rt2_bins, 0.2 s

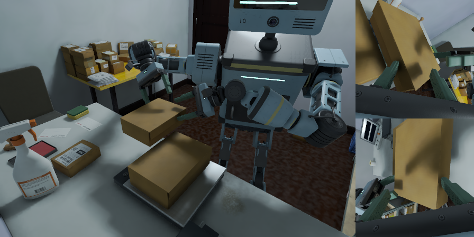R 361 -385 1131, 53 50 -69, -4 -79 -61, 106. L 394 -289 1111, 10 -90 -43, -75 -35 56, 66. Camera 1056 -100 1494, -82 -24 -53, -28 96 0

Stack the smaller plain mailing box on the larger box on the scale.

0 155 149 126 128 127 130 14 154 149 127 133 126 134 107
